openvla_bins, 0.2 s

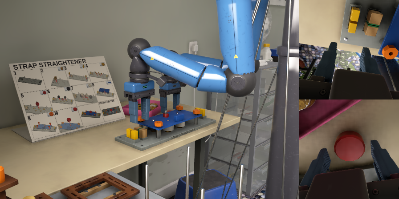R 91 41 1443, 0 97 24, 70 -17 69, 72. L -33 60 1069, 0 97 24, 70 -17 69, 42. Base. Camera 404, 0 -97 -24

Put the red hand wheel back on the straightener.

128 140 131 128 128 128 196 128 128 128 128 128 128 113 128 128 128
